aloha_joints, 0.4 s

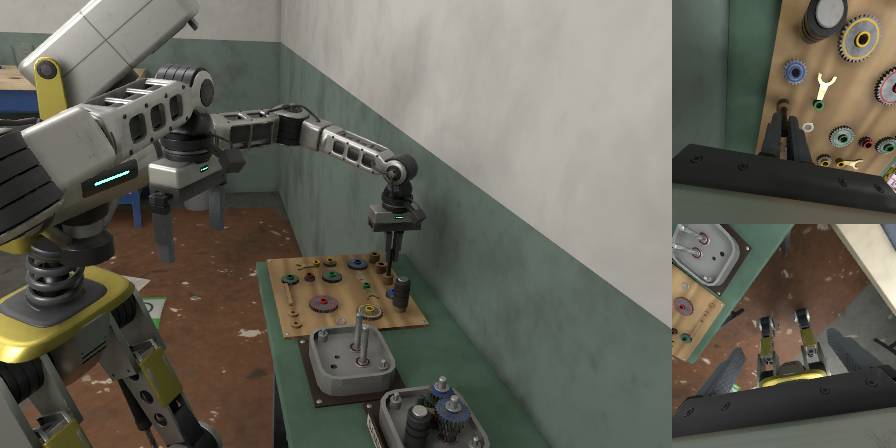R joints 114 24 -81 117 -61 96 -83, 289 -38 288, 0 0 -100, 0 -100 0, 110. L joints 90 67 -101 78 -88 79 -45, 465 456 73, 0 0 -100, -82 -57 0, 9. Torso joints 391. Base. Camera 719 -609 621, -32 86 -40, 93 37 5
[1.576, 1.176, -1.763, 1.366, -1.528, 1.388, -0.780, 0.08, 1.998, 0.411, -1.406, 2.034, -1.067, 1.680, -1.456, 1.00, 0.391, 0.000, 0.000, 0.000]

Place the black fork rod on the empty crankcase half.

[1.598, 1.184, -1.752, 1.375, -1.528, 1.421, -0.778, 0.00, 1.998, 0.412, -1.405, 2.036, -1.067, 1.680, -1.456, 1.00, 0.391, 0.000, 0.000, 0.000]
